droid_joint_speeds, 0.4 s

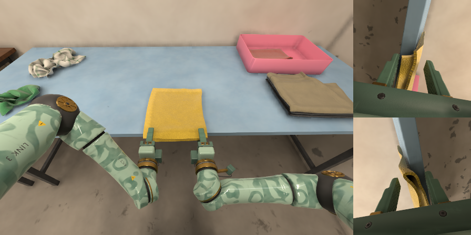R joints 49 30 -96 112 -11 -107 42, 488 -93 4, 99 0 -17, -17 -1 -99, 44. L joints 89 8 -144 111 48 -142 106, 493 97 2, 99 2 -16, 16 -2 99, 44. Torso joints 256. Base. Head 0 50. Camera 178 0 486, 64 0 -77, 0 -100 0

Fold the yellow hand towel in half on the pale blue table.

[0.01, 0.03, 0.05, 0.13, 0.12, -0.04, -0.09, 0.72, 0.01, 0.11, 0.13, 0.12, -0.07, 0.04, -0.18, 0.72, 0.001, 0.000, 0.000, 0.000, 0.00, 0.00]
